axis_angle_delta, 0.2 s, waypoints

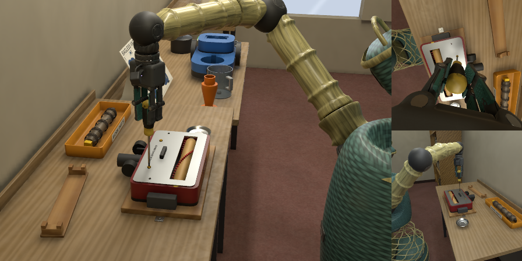R 680 -116 204, 0 1 -100, 87 -50 0, 31. Camera 432 1051 744, 9 -89 -44, -99 -11 2

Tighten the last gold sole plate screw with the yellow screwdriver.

position: 0.1 0.2 -0.2; rotation: 0.00 0.02 -1.00 24.0; gripper: 2.1
